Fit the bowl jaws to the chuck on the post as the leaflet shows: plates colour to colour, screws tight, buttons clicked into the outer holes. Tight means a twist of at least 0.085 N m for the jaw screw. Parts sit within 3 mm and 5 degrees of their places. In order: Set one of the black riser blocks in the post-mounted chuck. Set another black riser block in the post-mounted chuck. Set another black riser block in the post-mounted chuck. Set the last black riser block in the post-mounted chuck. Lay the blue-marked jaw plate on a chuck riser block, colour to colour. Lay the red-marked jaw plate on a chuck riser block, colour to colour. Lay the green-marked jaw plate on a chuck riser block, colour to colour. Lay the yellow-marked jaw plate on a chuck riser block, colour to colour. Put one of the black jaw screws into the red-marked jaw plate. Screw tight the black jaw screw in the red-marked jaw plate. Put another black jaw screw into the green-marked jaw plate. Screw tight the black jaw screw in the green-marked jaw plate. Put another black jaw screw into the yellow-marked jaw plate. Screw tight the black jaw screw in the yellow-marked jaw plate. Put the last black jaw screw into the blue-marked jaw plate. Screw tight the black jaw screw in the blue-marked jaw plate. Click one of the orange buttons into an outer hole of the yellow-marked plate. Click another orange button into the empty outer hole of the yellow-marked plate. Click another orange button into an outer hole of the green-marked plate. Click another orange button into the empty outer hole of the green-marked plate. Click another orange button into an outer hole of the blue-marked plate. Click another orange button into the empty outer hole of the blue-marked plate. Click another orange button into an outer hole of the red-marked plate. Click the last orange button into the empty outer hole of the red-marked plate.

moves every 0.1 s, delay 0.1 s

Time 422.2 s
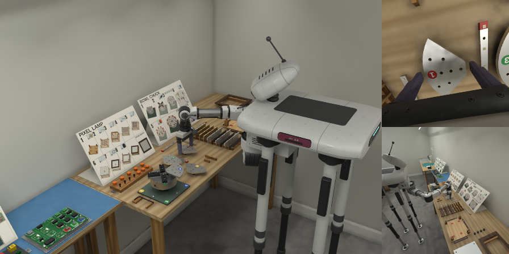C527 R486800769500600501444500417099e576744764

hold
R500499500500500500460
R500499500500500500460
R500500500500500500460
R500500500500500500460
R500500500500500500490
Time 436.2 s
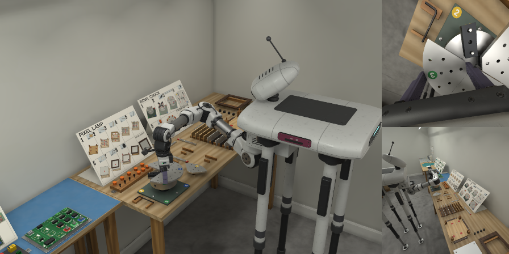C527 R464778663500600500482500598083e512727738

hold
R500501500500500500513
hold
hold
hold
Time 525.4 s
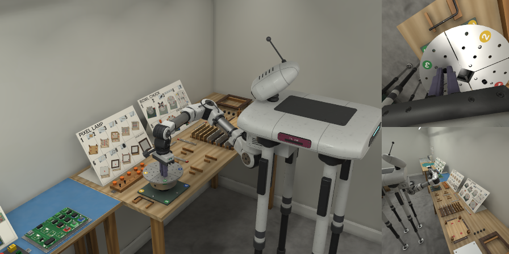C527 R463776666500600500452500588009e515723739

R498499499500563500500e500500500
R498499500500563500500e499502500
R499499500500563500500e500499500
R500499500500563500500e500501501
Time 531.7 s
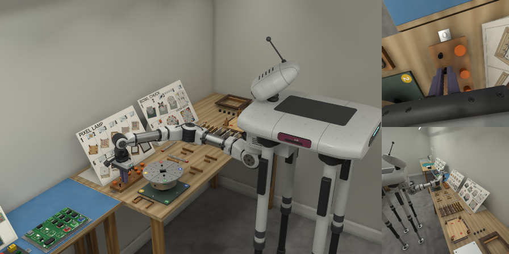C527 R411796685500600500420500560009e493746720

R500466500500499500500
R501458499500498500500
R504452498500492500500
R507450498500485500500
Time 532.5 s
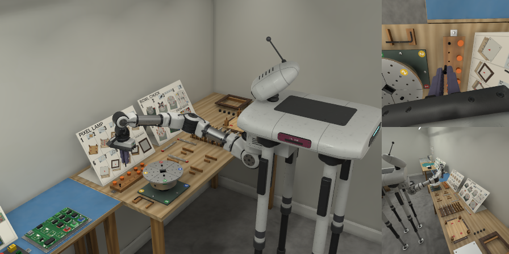C527 R416764684499600500403499526009e496729719

R523483494500451499500
R524489494500449499500
R525493494499448500500e513495516
R525496493499447500500e514493515
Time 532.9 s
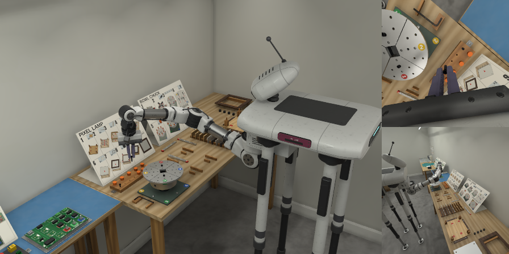C527 R426758681499600500409500457009e501726725

R525498493500447500500
R525500492500448499500
R525500494500448499500e512498513
R524500494500448499500e513495512
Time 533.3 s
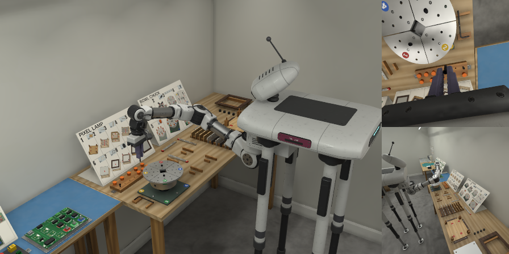C527 R436757678499600500463500407009e506726730

R523500494500451500500
R521502494499456500500
R517504495499463499500
R514507496500470499500
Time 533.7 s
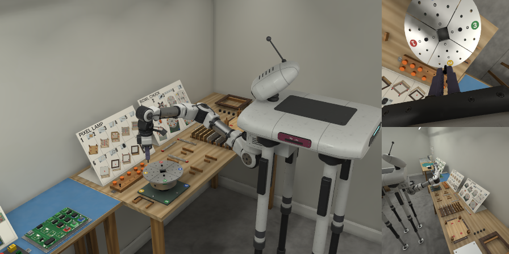C527 R445758676499600500522500402009e509726734

R510512497500479500500
R506516498500487500500
R503517499500494500500e503503504
R501515500e506493503
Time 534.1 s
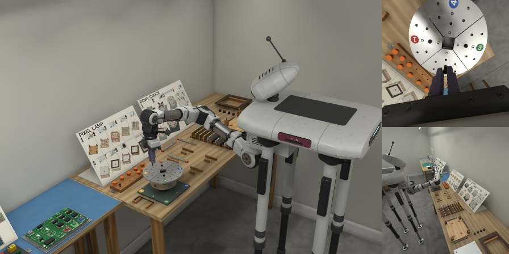C527 R449763675500600499554500416009e510731737

R500509500e506491502
hold
hold
hold
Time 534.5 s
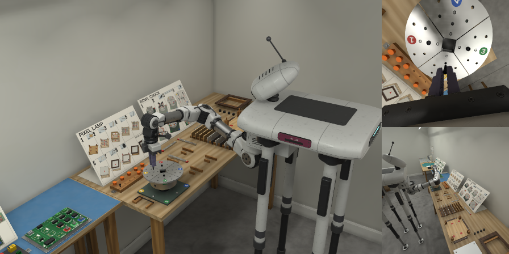C527 R449767675499600500554500416009e511729737

hold
R500504500
R500509500
R500510500
R500509500
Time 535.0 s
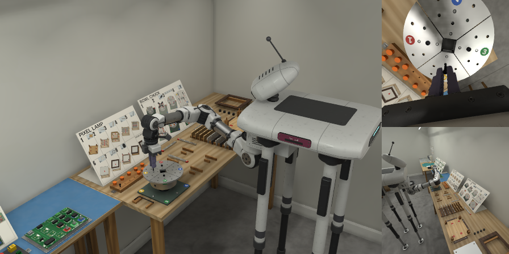C527 R449769675499600500554500416009e511730738

R501507501
R500506501
R500504500
hold
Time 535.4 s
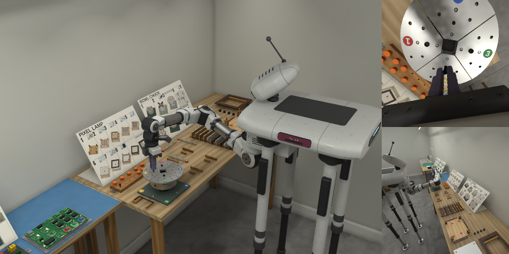C527 R449772675499600500554500416009e511731738

hold
hold
R500504500
R500508500
R500510500
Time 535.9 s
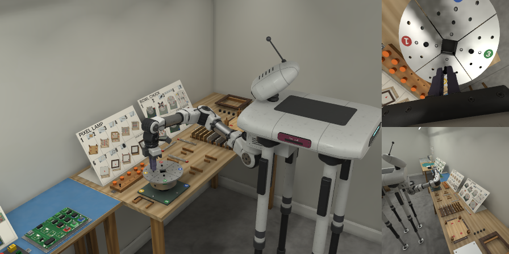C527 R450773675499600500554500416009e511732738

R500509500500504500500
R500506500500524500500
R499503500500547500500
R499502500500559500500
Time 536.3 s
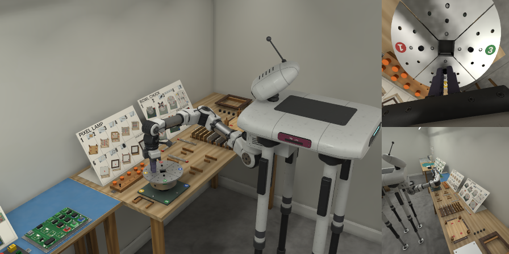C527 R450775675499600500524500403009e511731738

R499502500500562500500
R499502500500563500500
R499502500500563500500e506481497
R499502500500563500500e504487498
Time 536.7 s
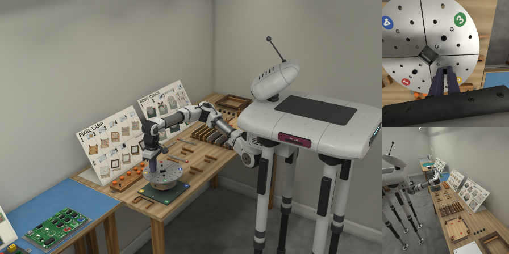C527 R450775675499600500441500419009e513725737

R499502500500563500500e502497500
R499502500499563500500
R499502500499563500500e500503501
R499502500500563500500
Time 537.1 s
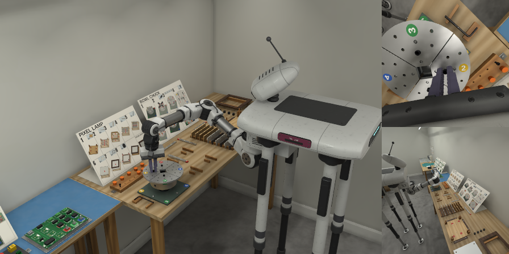C527 R450775675500600500400500495009e514723737

R499502500500562500500e498505501
R499502500500562500500
R499502500500563500500e501498500
R499502500500563500500e500501501
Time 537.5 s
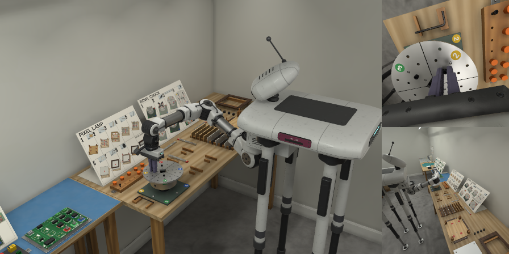C527 R450775675500600500433500574009e514722737

R499502500500562500500
R499502500500562500500e499503501
R499502500500563500500e500501500
R499502500500563500500e499505501
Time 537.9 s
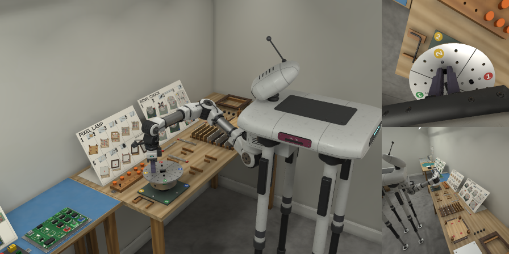C527 R450775675500600500514500599009e514723737

R499501500500563500500e500501500
R499501500500562500500e500501501
R499501500500562500500e500501501
R499501500500563500500e501498500
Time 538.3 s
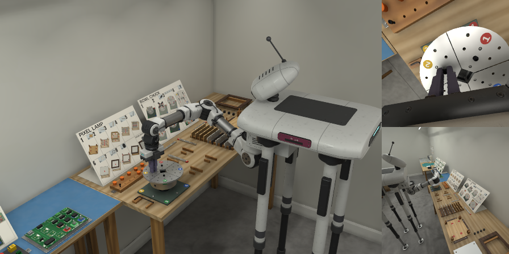C527 R450775675500600500586500552009e514723737

R499501500500563500500e500502501
R499501500500562500500
R499501500500558500510e503492498
R499501500500538500508
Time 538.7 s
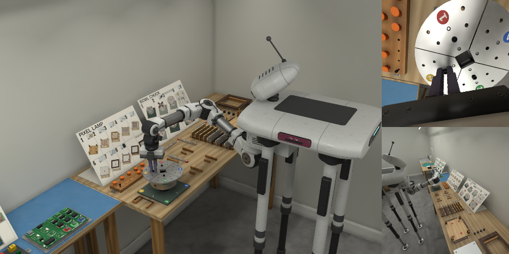C527 R450776675500600500595500468009e514721737

hold
hold
R499501500500500501500
R500500500
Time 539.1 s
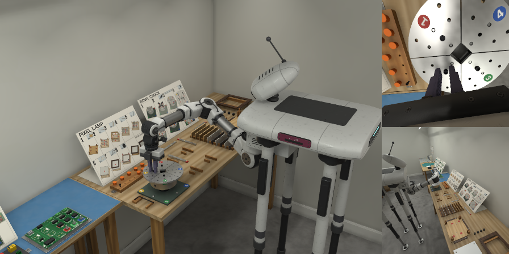C527 R449776675499600500589500455017e515720736

R501499500500500500500
hold
R500500500
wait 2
R500500500500475500500
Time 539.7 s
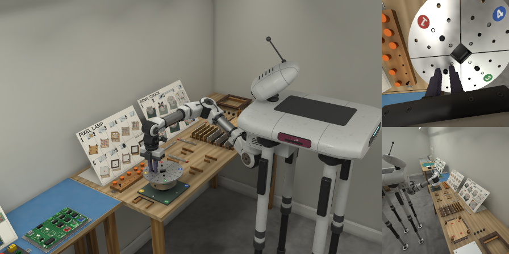C527 R449776675499600500589500455017e515720737

R500500500500450500500
R500500500500438500500
R500500500500437500500
R500500499500437500500e494519503
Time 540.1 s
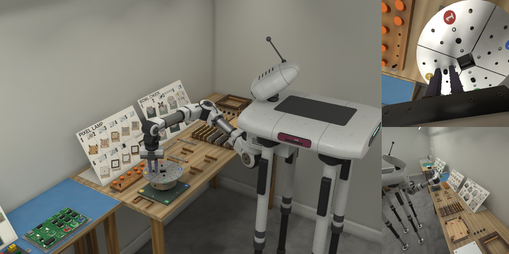C527 R449776675499600499598501520017e513726738

R500500500500437500500
R500501500500437500500
R500501500501437501500
R500500500501437501500
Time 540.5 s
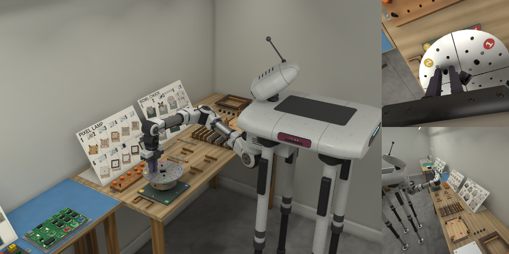C527 R449776675500600499545501589017e511733739

R500499500500437500500e500500500
R500500500500437499500
R500500500500437500500e501497500
R500501500500437500500e501498500
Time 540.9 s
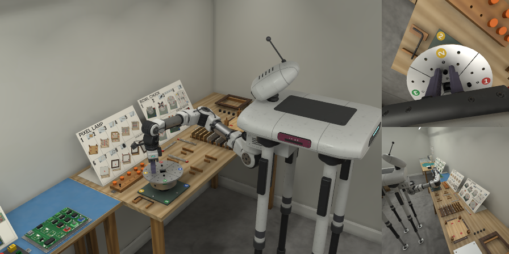C527 R449775675500600500458500591017e510734739

R500500500500437500500
R500500500500437500500e499503500
R500500500500437500500e500499500
R500500500500437500500
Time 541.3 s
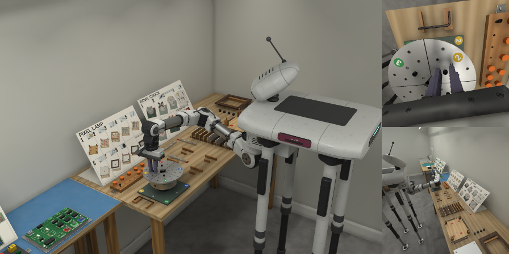C527 R449776675499600500403500524017e511734739

R500500500500437500500e501497500
R500501500500437500500e501497500
R500500500500437500500
R500500500500437500500e499503500
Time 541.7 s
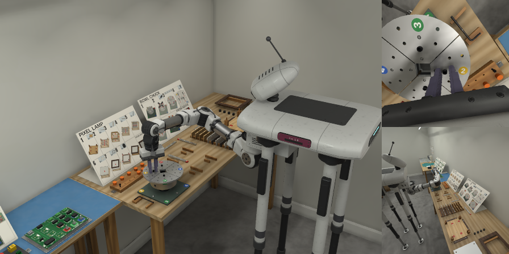C527 R449776675499600500420499440017e510734739

R500500500500441500483e502495500
R500499500500462500500
R500499500500484500500
hold
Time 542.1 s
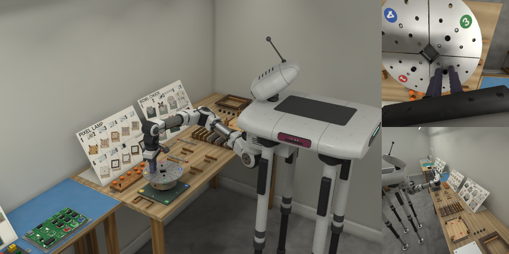C527 R450776675500600500475500403009e511733739

R500500500500504500500
R500500500500526500500
R499500500500548500500
R499500500500560500500
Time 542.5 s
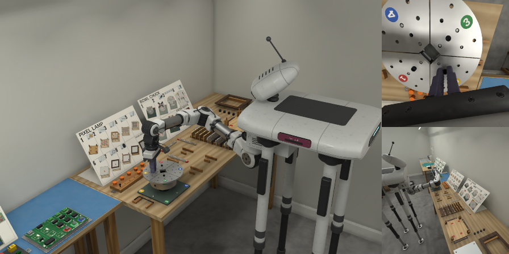C527 R450776675500600500455500411008e511731738

R499500500500563500500
R499500500500563501500
R499500500500563501500e507479497
R499500500500563500500e503489498
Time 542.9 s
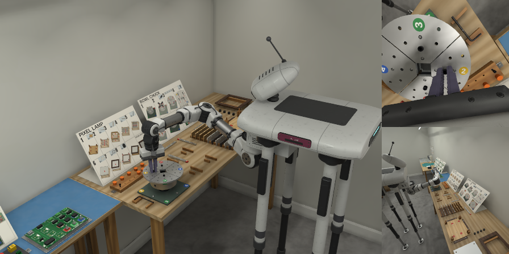C527 R450776675499600500402499479008e514724737

R499500500500563500500e501496499
R499499500500563500500e500500500
R499499500500563500500e500500500
R499499500500563500500e501498500
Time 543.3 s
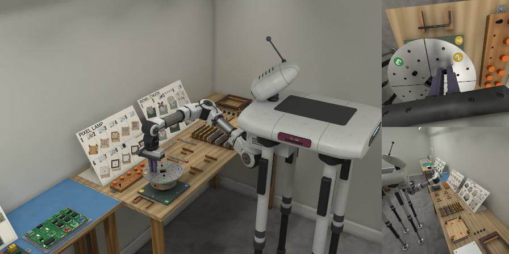C527 R450776675500600500416500554008e514723737

R499499500500563501500e500502501
R499499500500563501500e500500500
R499499500500563500500e499504501
R499499500500563500500
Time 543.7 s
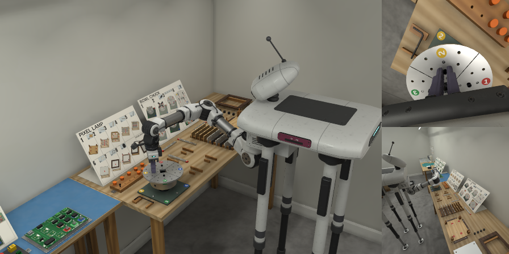C527 R450776675500600500501500600008e514723737

R499499500500563500500e499502500
R499499500500563500500e500500500
R499499500500563500500e501498500
R499499500500564501500e501499500
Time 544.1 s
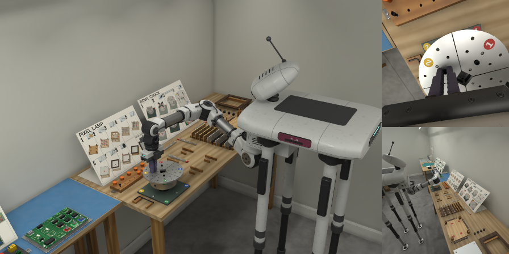C527 R450776675500600500578500562008e514723737

R499499500500564501500
R499499500500563500500
R499499500500559500510
R499499500500538500509
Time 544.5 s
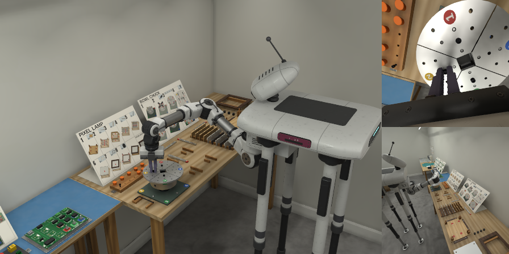C527 R450776675500600500599500488008e515720736

R499499500500515501500e501497500
hold
R500499500500500500500
hold
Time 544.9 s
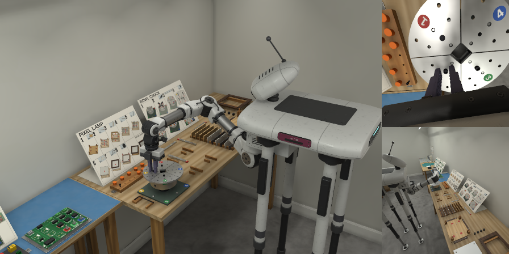C527 R449776675499600500589501455017e515717736

R500500500
hold
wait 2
R500500500500475500500
R500500500500450500500
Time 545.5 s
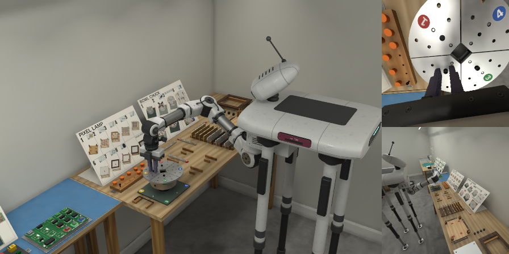C527 R449776675500600500589500455017e515718736

R500501500500438500500
R500500500500437500500
R500500500500437500500e494521504
R500500500500437500500
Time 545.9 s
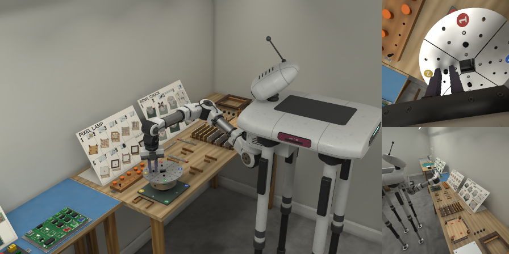C527 R449775675500600500591501542017e513726738

R500501500500437500500
R500500500500437500500
R500500500500437501500
R501501500500437501500
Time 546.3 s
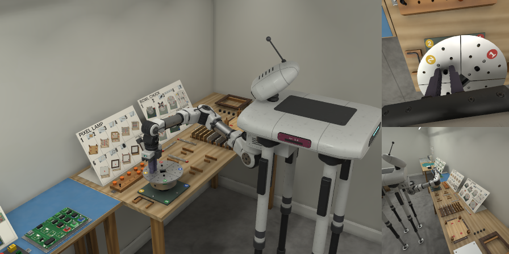C527 R449775675500600499524501597017e511733739

R500500500500437500500e500500500
R500500500501437500500
R500499500501437500500e500499500
R500500500500437500500e501498500
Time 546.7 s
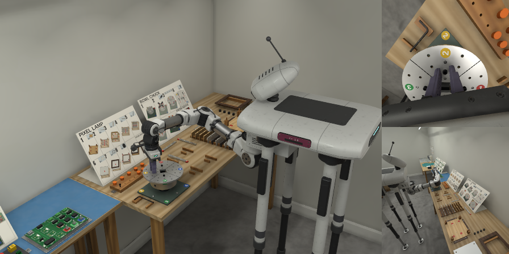C527 R449776675499600500439500579017e511734739

R500500500500437500500
R500500500500437500500e499503500
R500500500500437500500e500499500
R500501500500437500500
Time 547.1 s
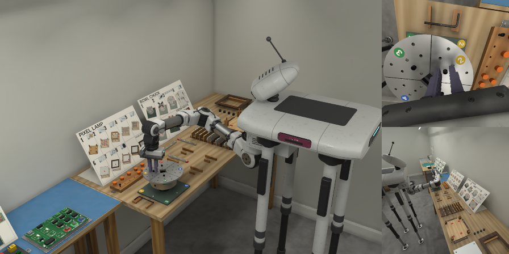C527 R449775675499600500400499502017e511733739

R500500500500437500500e500500500
R500500500500437500500e501497500
R500500500500437500500
R501500500500441500483
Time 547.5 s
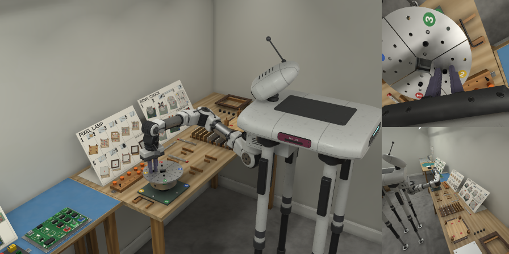C527 R449776675499600500436499423017e511734739

R500500500500462500500
R500500500500484500500
hold
hold
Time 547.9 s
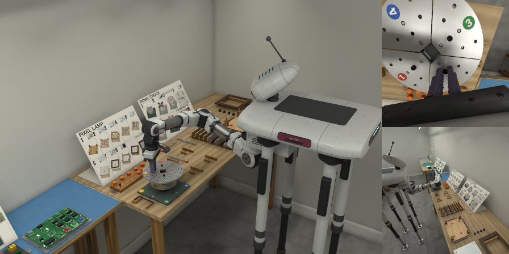C527 R449776675499600499476499403009e510736739

hold
R500500500500505500500
R500500500500525500500
R500500500500548500500
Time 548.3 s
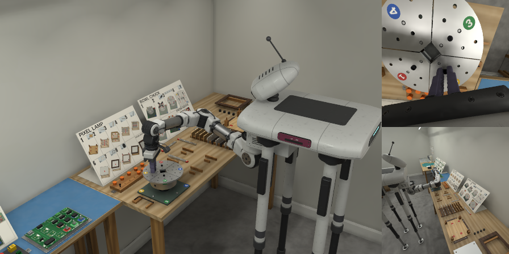C527 R449776675499600499471499404009e510735739

R500500500500560500500
R500500500500563500500
R500500500500563500500
R500500500500563500500e506480497
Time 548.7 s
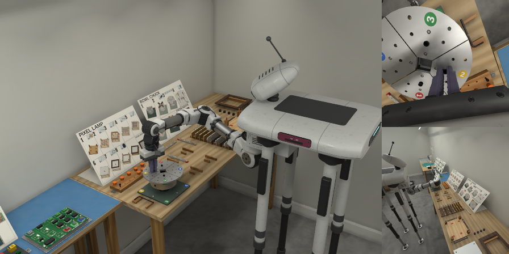C527 R450776675499600500409499458009e512729738

R499499500500563500500
R499499500500563500500
R499499500500563500500e501496499
R499499500500563500500
